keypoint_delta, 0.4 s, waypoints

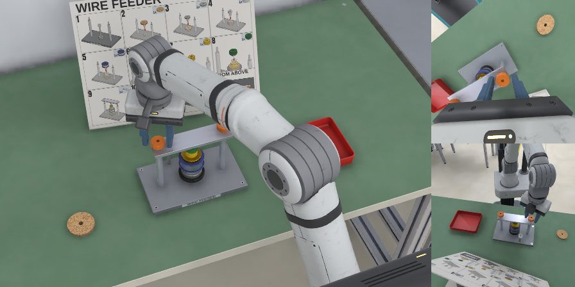R -97 1084 929, 0 100 0, -100 0 9, 39. Camera 2099, 1 76 65, 100 -2 0

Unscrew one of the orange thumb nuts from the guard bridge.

R500501500468500457533500542
